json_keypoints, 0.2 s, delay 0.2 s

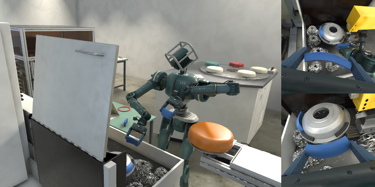R 609 -39 936, 75 3 -66, 5 -100 0, 107. L 482 147 1164, 70 -26 -66, -35 -94 0, 107. Base. Camera 1637 848 1747, -74 -59 -32, -64 77 3
{"right": {"points": [519.1, -42.8, 1014.8, 606.5, 24.6, 935.9, 612.4, -102.0, 936.0]}, "left": {"points": [398.1, 178.8, 1243.0, 460.2, 88.0, 1163.5, 504.6, 206.7, 1163.7]}, "base": [0.0, 0.0, 0.000]}

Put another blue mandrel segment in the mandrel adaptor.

{"right": {"points": [525.5, -21.2, 1009.2, 616.5, 36.2, 930.4, 615.4, -80.6, 930.5]}, "left": {"points": [397.7, 178.7, 1243.3, 461.6, 92.5, 1163.9, 502.5, 201.8, 1164.0]}, "base": [-0.2, 0.0, 0.000]}
